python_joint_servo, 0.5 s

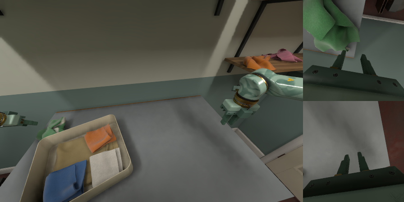R joints 120 65 -119 107 -112 94 11, 453 -355 178, 0 0 -100, -1 -100 0, 26. L joints 60 73 -60 47 120 -62 -14, 507 690 92, 50 0 -87, -7 100 -4, 46. Torso joints 332. Base. Head 0 40. Camera 153 0 558, 77 0 -64, 0 -100 0
right.servo_j([2.087, 1.126, -2.081, 1.866, -1.950, 1.649, 0.198])
right.gripper.move(0.026)
left.servo_j([1.042, 1.266, -1.044, 0.822, 2.093, -1.076, -0.242])
left.gripper.move(0.046)
torso.move(0.332)
base.move(0.000, 0.000, 0.000)
head.move(0.001, 0.698)

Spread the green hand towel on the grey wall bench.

right.servo_j([2.088, 1.127, -2.081, 1.868, -1.952, 1.649, 0.199])
left.servo_j([0.960, 1.055, -0.902, 0.416, 2.263, -1.022, -0.706])
